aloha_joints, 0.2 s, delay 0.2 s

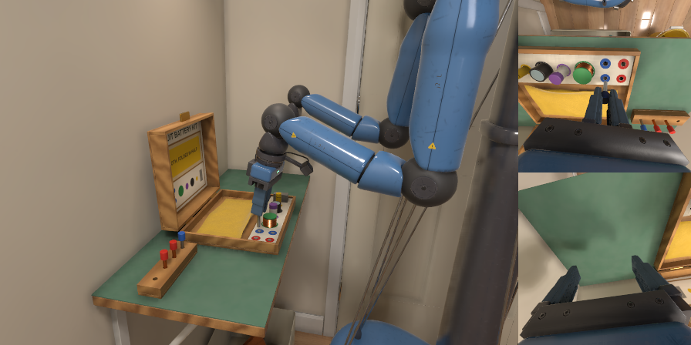R joints 6 0 113 4 -94 -10, 499 -244 112, 34 3 -94, -9 100 0, 94. L joints -12 -7 118 -2 -100 7, 420 150 89, 20 -1 -98, 7 100 0, 14. Torso joints 706. Base. Camera 174 861 430, 31 -90 -31, -94 -33 1
[-0.208, -0.120, 2.064, -0.031, -1.748, 0.128, 0.15, 0.102, 0.006, 1.979, 0.066, -1.643, -0.179, 1.00, 0.706, 0.000, 0.000, 0.000]

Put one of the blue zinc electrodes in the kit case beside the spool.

[-0.210, -0.126, 2.044, -0.026, -1.721, 0.127, 0.00, 0.102, 0.006, 1.979, 0.066, -1.642, -0.179, 1.00, 0.706, 0.000, 0.000, 0.000]
